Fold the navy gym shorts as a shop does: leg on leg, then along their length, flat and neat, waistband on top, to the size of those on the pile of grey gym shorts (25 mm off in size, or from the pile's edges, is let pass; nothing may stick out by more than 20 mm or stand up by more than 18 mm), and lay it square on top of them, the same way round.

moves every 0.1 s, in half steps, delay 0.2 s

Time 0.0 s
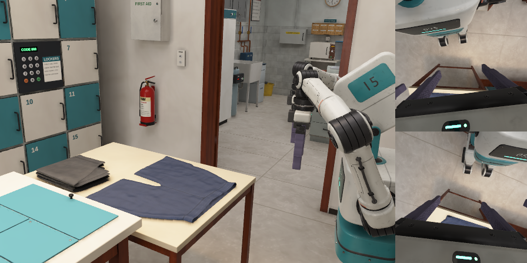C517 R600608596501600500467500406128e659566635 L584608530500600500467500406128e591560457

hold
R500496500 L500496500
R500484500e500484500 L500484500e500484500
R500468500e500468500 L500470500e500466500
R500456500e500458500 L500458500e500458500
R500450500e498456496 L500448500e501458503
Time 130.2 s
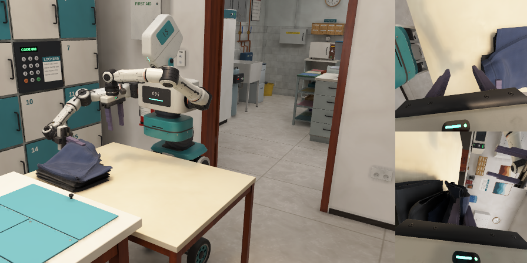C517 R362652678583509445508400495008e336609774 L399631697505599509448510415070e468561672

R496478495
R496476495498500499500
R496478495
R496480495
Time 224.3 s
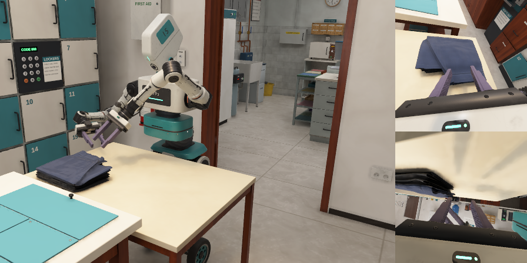C517 R371661714558536427578500563060e363649831 L379647678435566462427460555058e472557671

L496514502520504514500e538556456
L496512502523504513486e542554461
L493510503525504513500e545554463
L493510503528506512500e547558467
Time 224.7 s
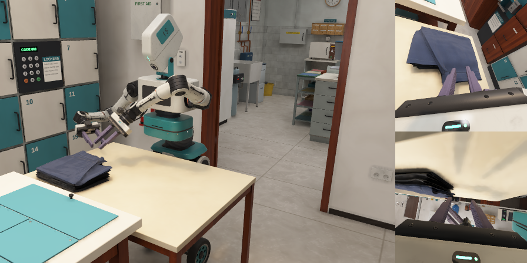C517 R371661714558536427578500563060e363649831 L378650678428564473433445550030e480570659

L493510503529506511500e547556471
L494510501530506509500
L496508502531506507500
L495508504530506506500
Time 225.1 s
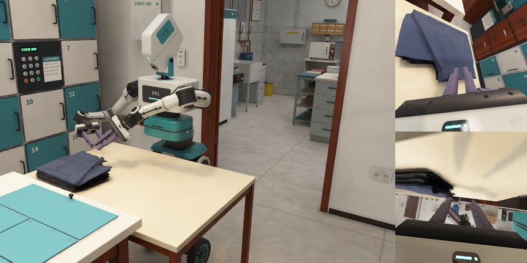C517 R371661714558536427578500563060e363649831 L377653679422562489440431539016e490582652

L493508503528506505500
L494510501528506502500
L497510501523506502500
L496508502519504501500
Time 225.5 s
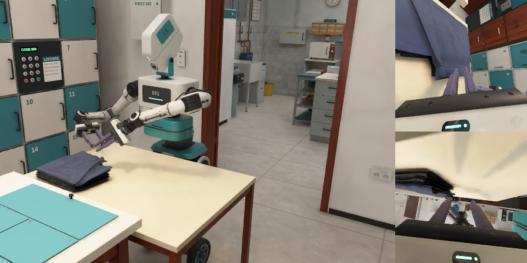C517 R371661714558536427578500563060e363649831 L375654679419558506445420524016e495587650

L497510501514502500500
L499512502508502498500
L500516500503502499500
L500520500
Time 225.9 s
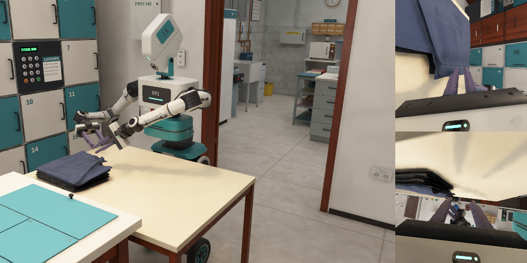C517 R371661714558536427578500563060e363649831 L375657680419556518446417514016e494584651

L501526498
L501528498
L502530501
L502528501
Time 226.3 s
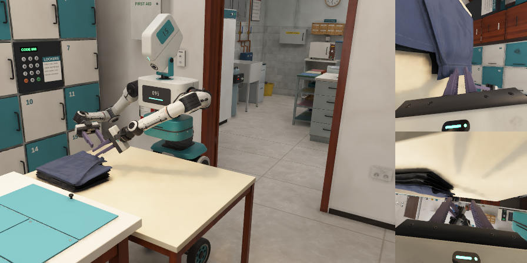C517 R371661714558536427578500563060e363649831 L375661680419556519446417513016e493587651

L503524499
L501520498e501514498
Re500502500 L501514498
L506512499
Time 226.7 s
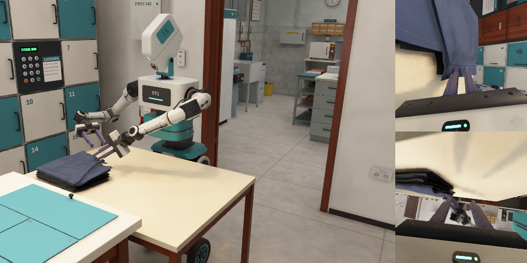C517 R371661714558536427578500563060e363649831 L375667680419556519446417513016e494594650

L509510497
L511508495
L515510493
L516510491
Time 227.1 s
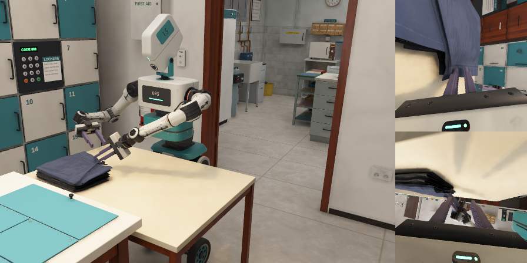C517 R371661714558536427578500563060e363649831 L376669679419555519446417513016e495596650

L516510491
L516510491
L514510490
L514510490
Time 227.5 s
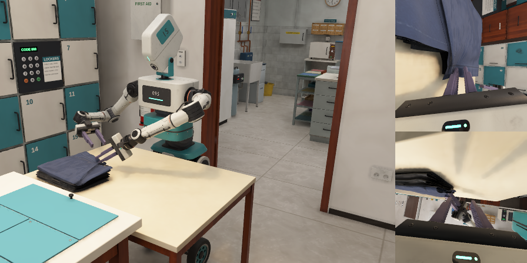C517 R371661714558536427578500563060e363649831 L378669678419555519447416513015e497596649

L514510490
L514510490
L514510490
L513510492
